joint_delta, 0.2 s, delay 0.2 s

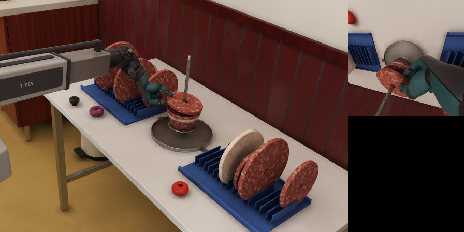R joints 4 81 168 -43 -63 -110, 757 -214 153, 47 -87 -15, -11 11 -99, 13, tips 16 34 122, 24 62 123, 6 61 123, -8 29 65, -17 31 57. Torso joints 632. Base. Camera -418 -869 886, 76 40 -52, 51 -86 7

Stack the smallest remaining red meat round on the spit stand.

R492500494531485490513t500493501i500509500m500509500r500500505l499501504 B500500500
